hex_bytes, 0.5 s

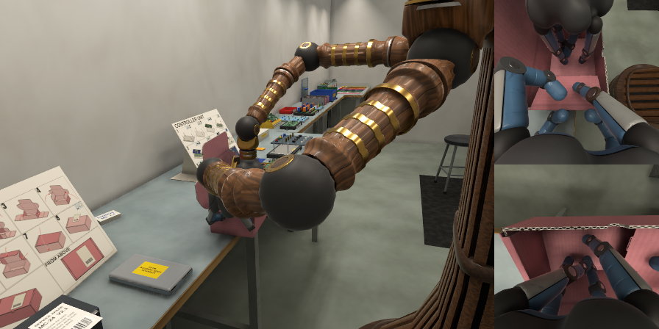R -16 531 1169, -2 100 -1, -90 -3 -44, 0, tips 0 27 161, 32 -2 189, -2 35 191, -31 8 189. L -44 485 1045, 19 68 70, 85 -48 23, 16, tips 0 2 179, 34 0 132, 0 -34 132, -34 0 132. Base. Camera 1362, -1 31 95, 100 4 0

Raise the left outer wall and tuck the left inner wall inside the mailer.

7FE800801800800800FFF80081F7C481183680F7F88307FB7F67CD8027E77E38168AF7557EFEB68007F1801800800800800800800800800800800800800
